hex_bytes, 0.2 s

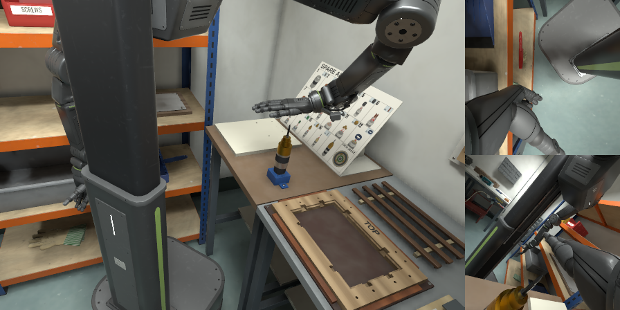R 169 393 764, -40 92 2, -91 -40 4, 25, tips 48 87 63, 23 121 81, 4 129 86, -15 121 82, -33 103 72. L -480 750 744, -36 58 -73, -12 -81 -58, 81, tips 13 10 103, 18 -89 104, 3 -90 105, -11 -90 102, -24 -88 86. Base. Camera 1375, 5 55 83, 100 -9 0

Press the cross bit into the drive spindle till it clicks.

7F07EF87078F80F7CFB217E88048098008008008008008008008008008008008008007FE7FC800800800000800800800800800800800800800800800800800800800800800800
